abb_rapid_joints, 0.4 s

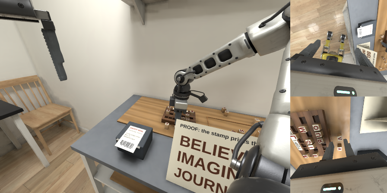R joints -6 136 -19 114 -50 53 148, 332 -428 81, 1 0 -100, -60 80 -1, 32. L joints 128 10 -76 77 -55 115 -100, 341 5 357, 0 0 -100, 0 -100 0, 110. Torso joints 311. Base. Camera 112 -57 397, 71 -56 -43, -62 -78 0
T_ROB_R: MoveAbsJ [-6.4,136.2,-19.3,114.4,-50.1,52.8,148.0], vmax, fine, tool0;
T_ROB_R: g_MoveTo 31.9;
T_ROB_L: MoveAbsJ [127.9,9.8,-75.6,76.7,-54.8,115.4,-100.0], vmax, fine, tool0;
T_ROB_L: g_MoveTo 110.0;
Set_torso [311.4];
Set_base [0.0,0.0,0.0];

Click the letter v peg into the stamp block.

T_ROB_R: MoveAbsJ [-6.5,136.0,-19.9,115.4,-50.5,52.0,147.9], vmax, fine, tool0;
